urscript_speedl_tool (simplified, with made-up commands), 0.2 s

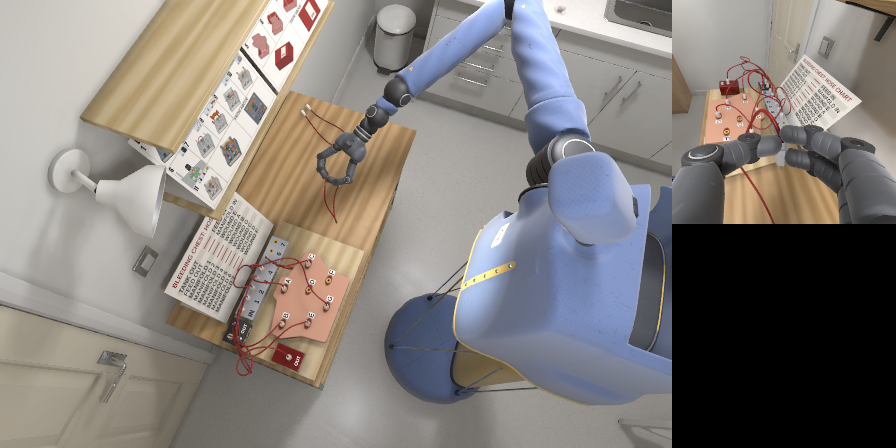R -42 1286 690, -63 53 -57, -72 -12 69, 0, tips 0 -14 160, 15 4 160, -15 12 161. Base. Camera 2438, 0 93 38, 100 0 0

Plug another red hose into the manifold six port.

speedl(in_tool([-0.009, -0.047, 0.239, -0.27, 0.15, 0.13]), a=5)
rq_move(255)
set_thumb([0.000, 0.000, 0.000])
set_index([0.000, 0.000, 0.000])
set_middle([0.000, 0.000, 0.000])
set_base([0.000, 0.000, 0.00])
